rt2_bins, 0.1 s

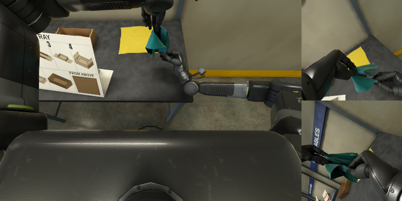R 482 -64 174, 32 92 25, 94 -33 2, 0, tips 13 43 124, 22 48 125, 3 48 126, -13 47 122, -28 49 109. L 510 -27 281, 18 -1 -98, -98 -8 -17, 0, tips 15 -38 125, 21 -51 126, 5 -52 126, -13 -47 122, -28 -49 109. Base. Head 0 66. Camera 61 -2 573, 39 0 -92, 0 -100 0

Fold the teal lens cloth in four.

0 128 123 131 119 128 133 255 128 126 129 128 129 129 128 129 128 128 128 128 128 128 128 127 135 121 124 128 129 255 127 130 129 128 127 128 128 127 128 128 128 128 128 128 128 128 128 128 128 128
